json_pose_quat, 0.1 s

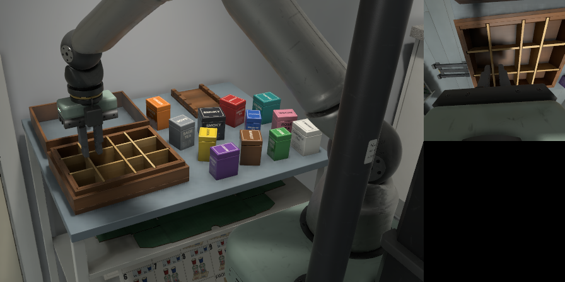R 462 338 83, 0 0 -100, 4 -100 0, 18. Base. Camera -416 553 620, 75 -44 -50, -48 -88 4
{"arm": {"position": [0.462, 0.338, 0.083], "rotation": [0.001, 1.000, 0.019, 0.000], "gripper": 0.018}, "base": [0.000, 0.000, 0.000]}

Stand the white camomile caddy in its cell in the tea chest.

{"arm": {"position": [0.457, 0.307, 0.093], "rotation": [0.001, 1.000, 0.015, 0.000], "gripper": 0.058}}
